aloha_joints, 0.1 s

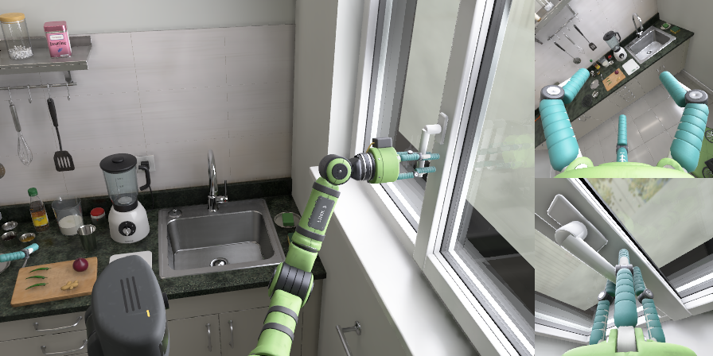R joints 87 23 18 64 -76 -65 30, 449 -689 1611, -1 -100 0, -99 1 -15, 29. L joints 116 63 -38 128 -87 100 52, 362 226 1567, 89 -24 -39, -26 -97 1, 102. Torso joints 914. Camera -495 -119 2173, 85 -17 -51, -19 -98 0
[2.027, 1.104, -0.661, 2.231, -1.510, 1.754, 0.911, 1.00, 1.523, 0.398, 0.320, 1.119, -1.334, -1.130, 0.523, 0.29, 0.914]

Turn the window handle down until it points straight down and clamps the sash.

[2.010, 1.085, -0.683, 2.223, -1.542, 1.742, 0.908, 1.00, 1.557, 0.416, 0.300, 0.991, -1.363, -1.106, 0.647, 0.00, 0.914]
